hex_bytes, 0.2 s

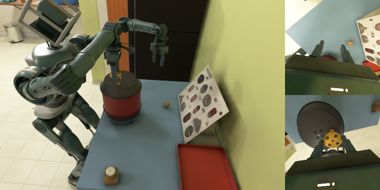R -120 464 751, 0 100 -1, -9 -1 -100, 59. L 113 553 1037, -1 100 1, 69 1 -72, 54. Base. Camera 803, 2 62 78, 100 -2 0

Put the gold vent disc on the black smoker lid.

84C63481A8037FB7EA8EB80080080080080080082D800800800
